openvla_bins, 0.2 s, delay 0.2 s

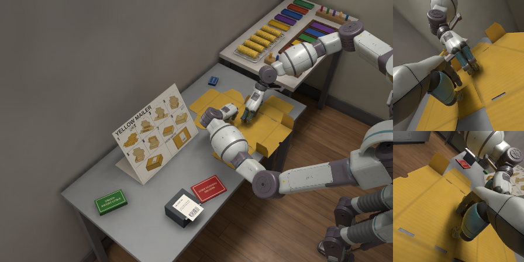R 292 -71 2073, -7 63 77, -63 58 -52, 42, tips 22 26 152, 30 90 154, 6 88 154. L 177 -59 2042, 11 35 93, -60 77 -22, 15, tips 22 -42 151, 30 -76 153, 6 -79 154. Base. Camera 1528, 0 -66 -75

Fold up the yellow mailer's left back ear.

128 128 128 128 128 128 59 128 127 128 128 129 128 128 128 128 127 113 109 128 128 128 46 127 135 130 128 123 129 128 126 129 128 128 128
